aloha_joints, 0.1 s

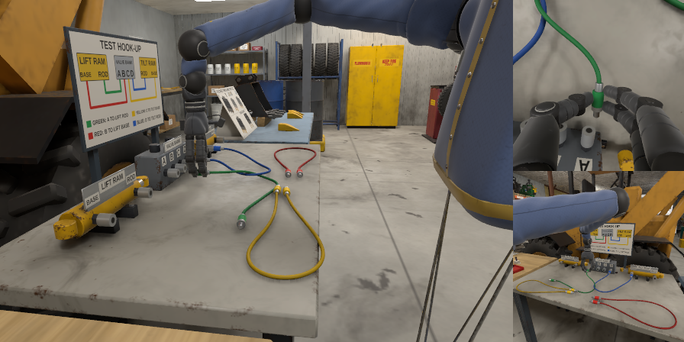R joints 107 33 -119 97 -70 13 50, 802 -205 67, -2 0 -100, -21 98 0, 13, tips 0 -19 175, 15 17 177, -15 16 177. Torso joints 679. Base. Camera 332 758 354, 28 -92 -27, -96 -28 -2
[1.866, 0.575, -2.076, 1.692, -1.215, 0.219, 0.874, 0.09, 0.000, -0.019, 0.175, 0.015, 0.017, 0.177, -0.015, 0.016, 0.177, 0.679, 0.000, 0.000, 0.000]

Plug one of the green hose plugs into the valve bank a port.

[1.858, 0.560, -2.085, 1.645, -1.202, 0.225, 0.853, 0.00, 0.000, 0.014, 0.157, 0.015, -0.010, 0.165, -0.015, -0.010, 0.165, 0.679, 0.000, 0.000, 0.000]
